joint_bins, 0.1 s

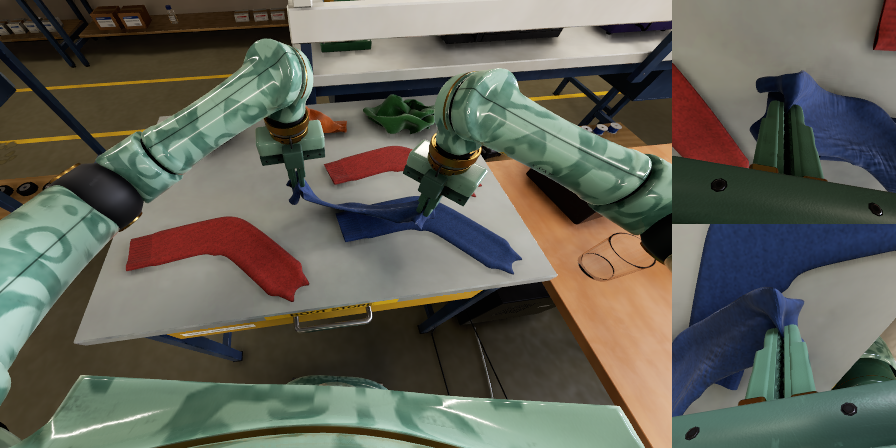R joints 75 36 -67 110 121 -131 153, 463 -153 898, 0 -1 -100, -61 -80 1, 3. L joints 73 20 -60 92 118 -140 129, 518 100 901, 1 0 -100, 24 -97 0, 3. Torso joints 273. Base. Head 3 57. Camera 163 5 1295, 54 3 -84, 5 -100 0

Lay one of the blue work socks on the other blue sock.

128 128 128 128 128 128 129 1 128 129 128 129 128 128 128 2 128 132 107 128 128 128
